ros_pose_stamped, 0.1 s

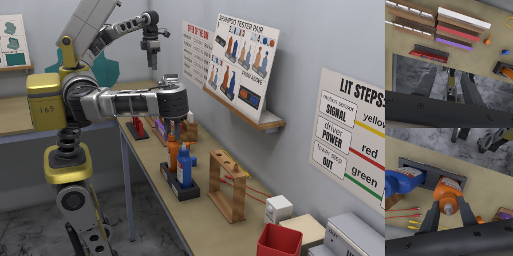R 360 -133 180, 0 0 -100, -52 85 0, 35. L 389 252 353, 0 0 -100, 7 -100 0, 48. Base. Camera -17 -1375 793, 31 86 -41, 94 -35 0
right_pose: {position: {x: 0.3597, y: -0.1331, z: 0.1803}, orientation: {x: -0.271, y: 0.962, z: -0.002, w: 0.001}}
right_gripper: {position: 0.0349}
left_pose: {position: {x: 0.3890, y: 0.2521, z: 0.3527}, orientation: {x: 0.999, y: 0.036, z: 0.002, w: 0.000}}
left_gripper: {position: 0.0482}
base: {forward: 0.0000, left: 0.0000, turn_left: 0.000}

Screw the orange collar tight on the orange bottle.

right_pose: {position: {x: 0.3592, y: -0.1329, z: 0.1801}, orientation: {x: -0.028, y: 1.000, z: -0.002, w: 0.001}}
right_gripper: {position: 0.0225}
left_pose: {position: {x: 0.3890, y: 0.2523, z: 0.3521}, orientation: {x: 0.999, y: 0.036, z: 0.002, w: 0.000}}
base: {forward: -0.0001, left: 0.0000, turn_left: 0.000}
